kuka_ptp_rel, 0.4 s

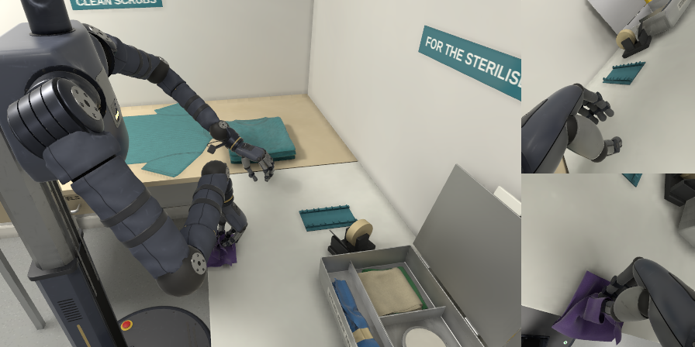R joints 26 22 -69 106 21 -99 84, 335 -52 889, -45 5 -89, 85 -29 -44, 0, tips 15 38 126, 21 51 126, 4 49 127, -13 47 122, -28 49 109. L joints 47 54 -92 93 -36 -6 99, 517 180 912, 26 -23 -94, -70 63 -35, 34, tips 15 -22 124, 21 -71 126, 4 -72 125, -12 -72 122, -28 -74 109. Torso joints 880. Base. Camera 236 -794 1611, 23 80 -56, 96 -28 -1

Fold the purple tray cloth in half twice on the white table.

R: PTP_REL {A1 0.22, A2 0.03, A3 0.21, A4 -0.55, A5 0.21, A6 0.39, A7 -0.40}
L: GRIP(33.5)
